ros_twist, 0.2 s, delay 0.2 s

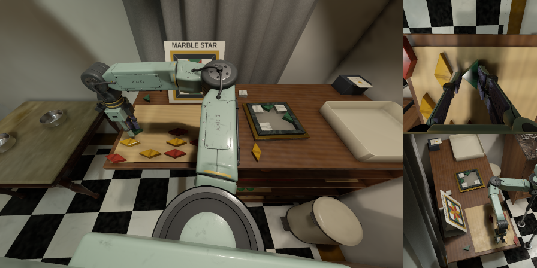R 586 354 840, 0 0 -100, 100 10 0, 33. Base. Camera 231 7 1303, 61 6 -79, 10 -100 0

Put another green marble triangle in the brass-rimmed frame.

twist: {linear: {x: -0.001, y: 0.000, z: 0.063}, angular: {x: 0.00, y: 0.00, z: 0.00}}
gripper: {position: 0.000}
cmd_vel: {linear: {x: 0.000, y: 0.000}, angular: {z: 0.00}}
